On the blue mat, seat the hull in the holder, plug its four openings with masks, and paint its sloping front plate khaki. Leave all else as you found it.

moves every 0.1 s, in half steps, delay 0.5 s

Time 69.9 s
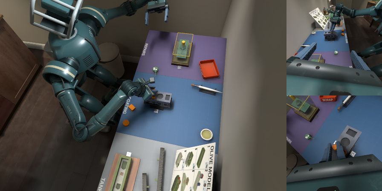C560 R500739389551576539551510414016e414724328 L505705480486535407409532526110e460733557

R500502500496500480500
R498502500494500476500
R498502500497500484500
R500502500499500494500
hold
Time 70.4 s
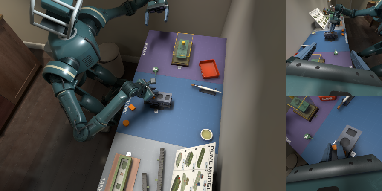C560 R501741389552576538551508414016e413725328 L505705480486535407409532526110e460733557

hold
R500506500
R500514500498500502500
R500522500
R500526500498500504500
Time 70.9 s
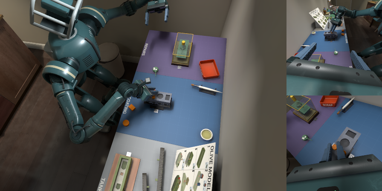C560 R500741389562570536551499414016e409726326 L505705480486535407409532526110e460733557

R500530500
R500534500497500506500
hold
hold
R500522500498500504500
R500512500500500502507
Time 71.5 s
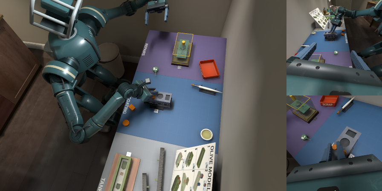C560 R500742389562570536552499414016e409727326 L505705481486535407409532526110e460733557

R500510500500500502500
hold
hold
hold
hold
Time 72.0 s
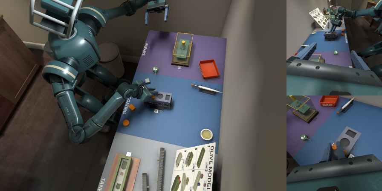C560 R500742389563569536551498414016e409727326 L505705481486535407409532526110e460733557

R493488495
R483476486
R465468469498502502500
R448470455496504504500
R432472442497504506500
R426482437499504506527
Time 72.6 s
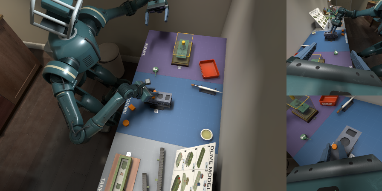C560 R500743389562570536551499414023e409727326 L505705480486535407409532526110e460733557

R424494435499504506500
R426508437497502506500
R430528440497502508500
R437546444497504508500
R441560449497504506500
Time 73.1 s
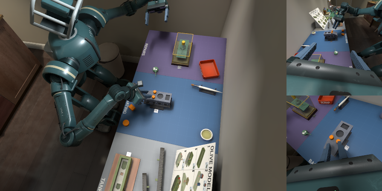C560 R487735378561572533549499413023e392720320 L505705480486535407409532526110e460733557

R446564455497504506500
R456556462499504506500
R469542473
R485524485
R495508494
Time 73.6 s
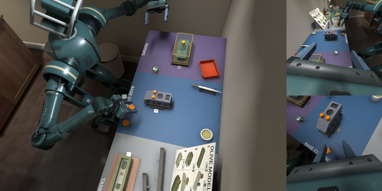C560 R469740363558576530546500411050e370711318 L505705480486534407409532526110e460733557

hold
hold
R498510498
R496522496
R495532494
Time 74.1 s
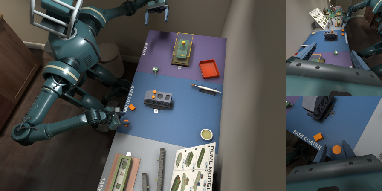C560 R459752354556578527544500410050e356702321 L505705480486535407409532526110e460733557

R498536496
R498532498
R500524500
R500512500
hold
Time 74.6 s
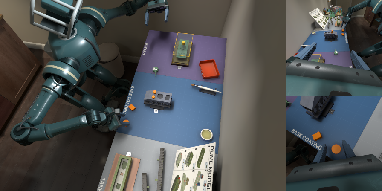C560 R458755353556578527544500410050e356702321 L505705480486535407409532526110e460733557

hold
R500500500498500500483
hold
hold
hold
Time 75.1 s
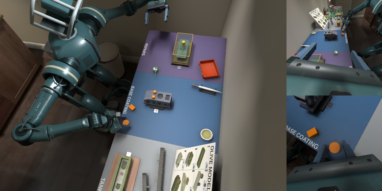C560 R458762353556578527544500410050e356702321 L505705480486535407409532526110e460733557

hold
hold
R504486504500502502496
R511468507500504500500
R521448512500510500500
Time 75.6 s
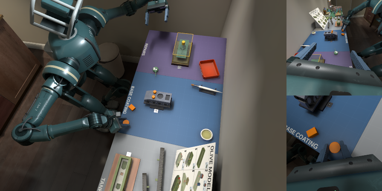C560 R458762353556579526544499410035e356702321 L505705480486535407409532526110e460733557

R532434519500514500500
R540428524500516500500
R543428528500518500500
R549430532500518498500e585540490
R553438533502518498500e600536499
R562454538502520500500
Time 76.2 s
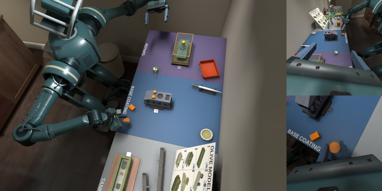C560 R461754355556579524539500408035e360705319 L505705480486535407409532526110e460733557

R569474546502520500500
R575490549500518500500
R575500549500518500500
R575506551500518498500
R571510550500516498500
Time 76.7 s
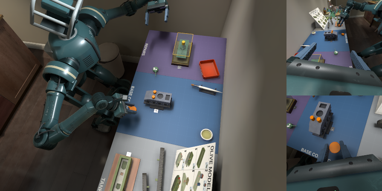C560 R475736363560579515524500403035e385717318 L505705480486535407409532526110e460733557

R558510541500514500500
R541506528502510500500
R519502514
hold
R500500500
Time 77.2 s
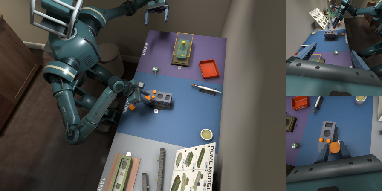C560 R495735377561579504507500400035e414722328 L505705480486535407409532526110e460733557

hold
R502502500
R508504501498498498500
R518506500498496496500
R524510502497492494500
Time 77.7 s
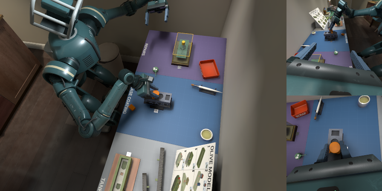C560 R502736382561579501501501400035e421723332 L505705480486535407409532526110e460733557

R522512502497490492500
R516512503497490492500
R510512501497494494500
R504510500
R500508500500504498500
R498506500502510500500
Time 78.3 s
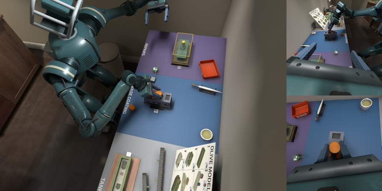C560 R506738382564577503506499400035e421723332 L505705480486535407409532526110e460733557

R496506500502516502500
R498504498503518508500
R498506498503518512500
R500508498503518512500
R502508500503518508500
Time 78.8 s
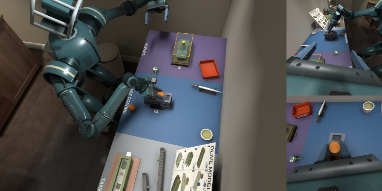C560 R508741382567575502506497400035e421726332 L505705480486535407409532526110e460733557

R502504500500512504500
hold
hold
R500504500
R502512500502504502500
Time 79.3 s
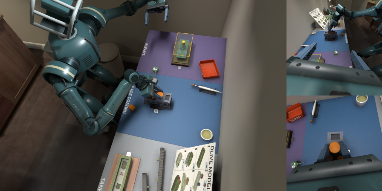C560 R508741381561579494491499400035e424725335 L505705480486535407409532526110e460733557

R502520498502510504500
R502526498501512506500
R502530500501512506500
R502532500
R502534500
hold
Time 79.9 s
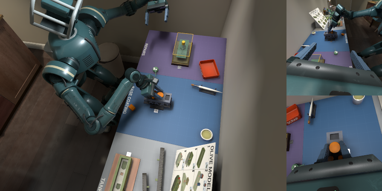C560 R508742381560580490484500401035e426725337 L505705481486535407409532526110e460733557

hold
R502522498500502504500
R500512498500500502510
R500510498500500500509
R502500500
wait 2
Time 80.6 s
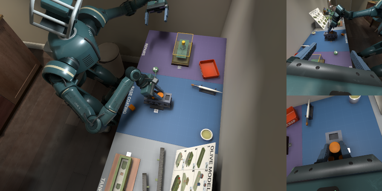C560 R508742381559579487480499402035e427725338 L504705481486535407409532526110e460734557

hold
R500486500500498500500
R496472500500494500500
R484462497500486498500
R467460495500478498500
R451470494502472498500
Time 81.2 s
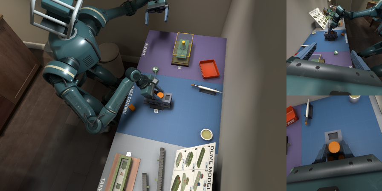C560 R508743381559579487480499402044e427726337 L505705480486535407409532526110e460733557

R437484494502466498506
R427496491500464498500
R425500489500466498500
R423500489502466498500
R423502491502464498500
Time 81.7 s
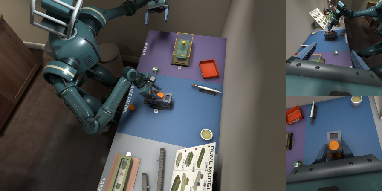C560 R503735381561579495492499400044e421723332 L505705480486535407409532526110e460733557

R425506491500464498500
R431510492500464498500
R445526495502464498500
R462544498502464498500
R476560500502466498500
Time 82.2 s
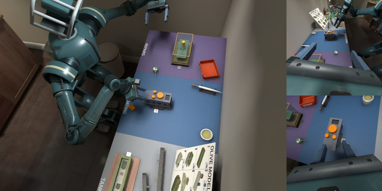C560 R483734379562577516524501403050e398722321 L505705480486534407409532526110e460733557

R486568503500468498500
R492560503500474498500
R496544502500480500500
R498522500500488500500
hold
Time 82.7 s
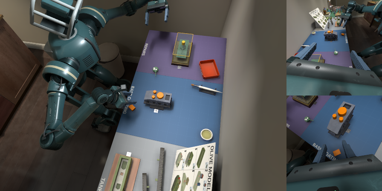C560 R469739377556575534551501414050e378717318 L505705480486535407409532526110e460733557

R500502500
hold
R500502500
R498510498500502500500
R496524496
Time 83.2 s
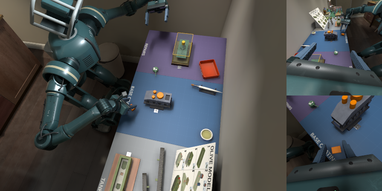C560 R466752378549574546568500427050e373718318 L505705480486535407409532526110e460733557

R498534498
R498536498
R500532498500502500500
R500522500
R500512500
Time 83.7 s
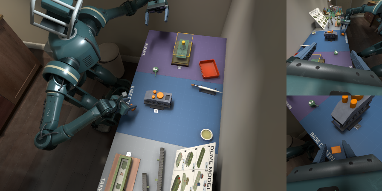C560 R466753378549574546568500427050e373718318 L505705480486535407409532526110e460733557

hold
hold
R500500500500500500482
hold
hold
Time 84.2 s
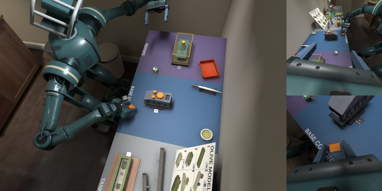C560 R465762377549574545567500426050e372719318 L505705480486535407409532526110e460733557

hold
hold
hold
R504486500500504500496
R510468501500508500500
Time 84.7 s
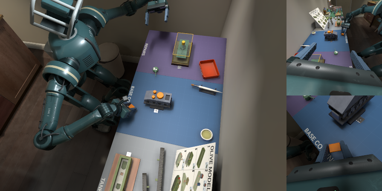C560 R465762377549574545567500426035e372719318 L505705480486535407409532526110e460733557

R520452500500516500500
R528440501500524500500e530502499
R534434501500532500500
R538432500500534498500
R540432500502536498500
R542432502502536500500
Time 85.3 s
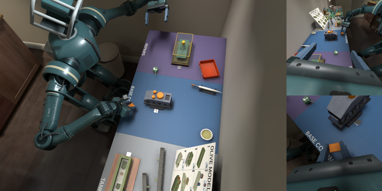C560 R468756377552574542562500422034e374719318 L505705480486535407409532526110e460733557

R548438502500538500500
R553450503500538500500
R561470504500536500500
R569488506502534500500
R573500507502536500500
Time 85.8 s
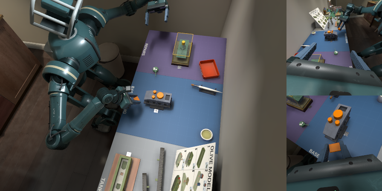C560 R477740378562574526539500408034e385721319 L505705480486535407409532526110e460733557

R573510507500536500500
R571516507500534500500
R567520508500532500500
R555518507500526498500
R539516504500518498500
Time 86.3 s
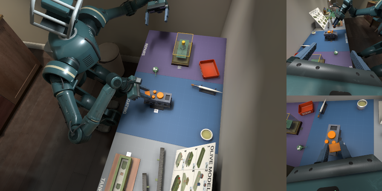C560 R493731379566575505506501400034e409723326 L505705480486535407409532526110e460733557

R520508500500510500500
hold
R500500500
hold
hold
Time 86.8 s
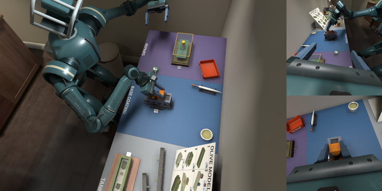C560 R511735380565574485478500402034e427724337 L505705480486535407409532526110e460733557

R508502499498500498500
R516506497496500496500
R522510494491500493500
R523514492491500491500
R518514494491500493500
R510512497493500495500
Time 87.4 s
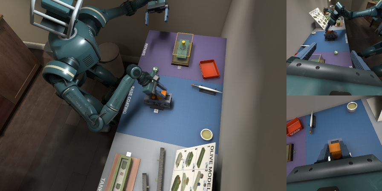C560 R513736380565574483475499403034e430724339 L505705480486535407409532526110e460733557

R504510500
R500510500
R496506504
R495504507502500502500
R497504506507500507500
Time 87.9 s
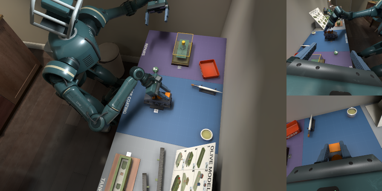C560 R517739379569569478475494403034e430726340 L505705480486535407409532526110e460733557

R498504502513500511500
R500504502513500511500
R500506500511500507500
hold
R500504502
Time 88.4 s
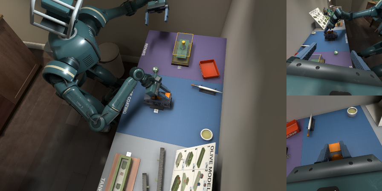C560 R517741379569569478475494403034e430727340 L505705480486535407409532526110e460733557

R500504502
hold
R500506502
R498514502503500506500
R498522500503500508500
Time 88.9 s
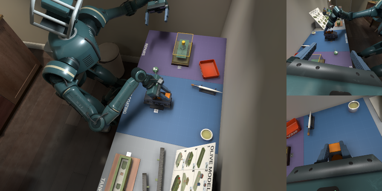C560 R517741379565574483475500403034e430727340 L505705480486535407409532526110e460733557

R496528500503500510500
R494530503503500510500
R492534503
R492536503
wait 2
R496524500503500506500
R498514500500500502510
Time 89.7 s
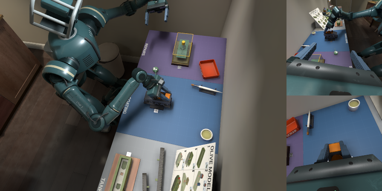C560 R517742379564575484475501403034e430727341 L505705481486535407409532526110e460733557

R498512500500500500500
hold
hold
hold
hold
R498486498 L506504497504494504460
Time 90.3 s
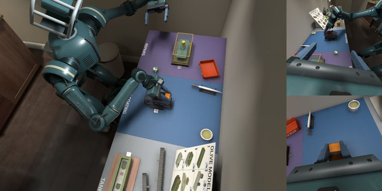C560 R517743379565574483475499403039e430727340 L505705481486535407409532526110e460733557

R490470499502498500500 L510510495509488507460
R470458503499492494500 L515514493515482513460
R448458503499486492500 L519516490520478516460
R424468505499484490500 L521518490522476516460
R410480506499482490516 L521520492522474516460
R402488507497482490500 L521518492522474516460
